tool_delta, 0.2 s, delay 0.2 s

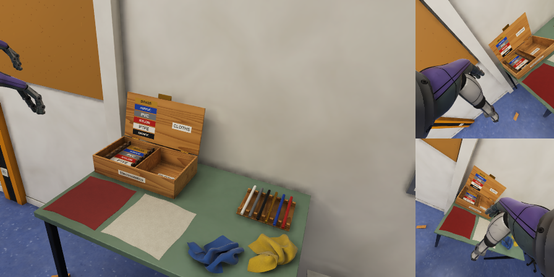R -497 329 716, 0 100 0, 54 0 84, 96, tips 15 -12 123, 21 106 124, 4 106 125, -13 107 122. L -711 296 1018, 0 100 0, -54 0 -84, 96, tips 15 12 123, 21 -106 124, 4 -106 125, -13 -107 122. Base. Camera 787, 3 46 89, 100 -6 0

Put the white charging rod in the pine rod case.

R500500500 L500500500 B503494500
